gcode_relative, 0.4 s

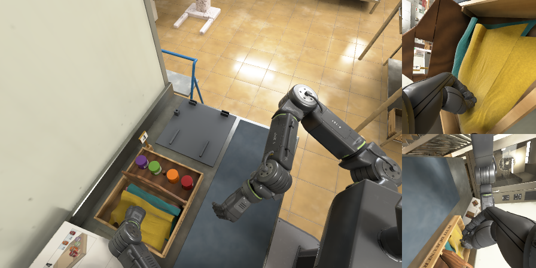R 428 98 193, 58 6 -81, -4 100 4, 0, tips 12 37 103, 18 44 105, 3 41 105, -10 42 103, -23 43 92. L 704 265 25, 44 25 -86, -15 97 20, 0, tips 11 -38 103, 19 -40 105, 3 -40 105, -10 -38 102, -23 -40 92. Base. Camera 391 239 857, 29 -44 -85, -86 -51 -3

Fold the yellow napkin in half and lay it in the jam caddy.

T1 G91 G1 X0.2 Y0.5 Z-0.1 A0.0 B0.0 C0.0 S0.1
T2 G91 G1 X2.7 Y-2.8 Z10.1 A-0.2 B-0.1 C0.2 S0.3
